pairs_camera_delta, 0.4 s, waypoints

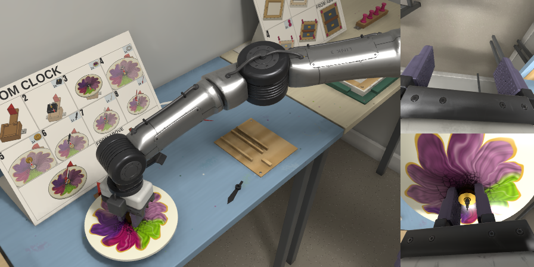R -148 173 899, 0 73 69, 90 30 -31, 25. L 329 202 571, -1 73 68, -68 -51 54, 94. Base. Camera 798, 1 -73 -68

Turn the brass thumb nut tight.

R: position x=-1 y=+0 z=+0 rotation rx=+0.1 ry=+0.2 rz=+0.0 grip=+11 | L: position x=+0 y=+0 z=+0 | base forward=+0 left=+0 turn_left=+0.0
